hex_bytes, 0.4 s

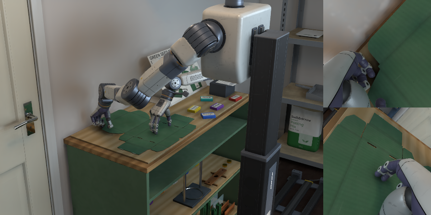R -1 874 1901, 6 100 4, -70 7 -71, 86, tips 15 -4 124, 24 97 125, 6 97 124, -10 40 66, -22 39 59. L -275 887 1912, 18 97 -18, 69 -25 -68, 25, tips 16 -19 106, 16 -75 107, 6 -44 74, -10 -41 66, -21 -39 60. Base. Camera 903, 0 38 93, 100 0 0

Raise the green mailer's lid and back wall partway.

80080080080080080000880080080080080080080080080080080080080080080081785B864800800800BD4800800800800800800800800800800800800800800800800800800
